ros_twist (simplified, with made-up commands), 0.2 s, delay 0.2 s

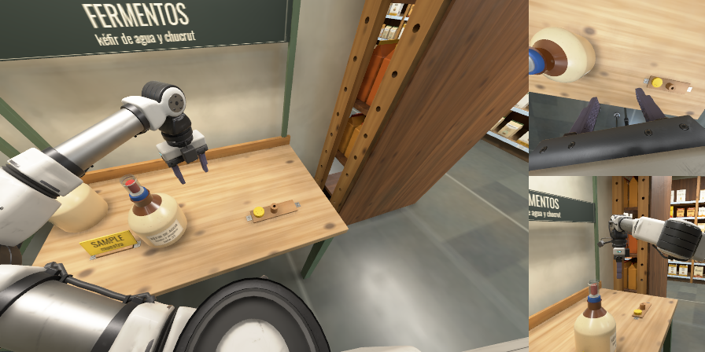R 663 143 282, 0 1 -100, 55 -83 0, 65. Base. Camera 250 -12 669, 69 -10 -72, -15 -99 0

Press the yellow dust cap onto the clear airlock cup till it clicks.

twist: {linear: {x: 0.010, y: -0.190, z: -0.121}, angular: {x: 0.00, y: 0.00, z: 0.00}}
gripper: {position: 0.064}
cmd_vel: {linear: {x: 0.000, y: 0.000}, angular: {z: 0.00}}
